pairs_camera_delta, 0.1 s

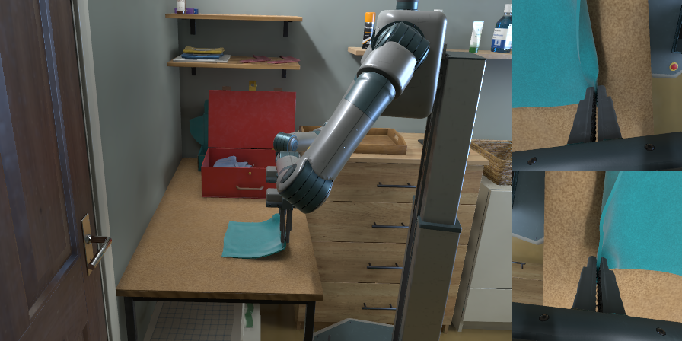R 100 148 1658, -2 94 34, -100 -3 1, 3. L 96 220 1460, -2 94 34, 100 3 -2, 4. Base. Camera 1548, 2 -94 -34

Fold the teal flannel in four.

R: position x=-2 y=-1 z=+0 grip=-1 | L: position x=-2 y=-1 z=+0 rotation rx=+0.0 ry=+0.0 rz=-0.1 grip=-4
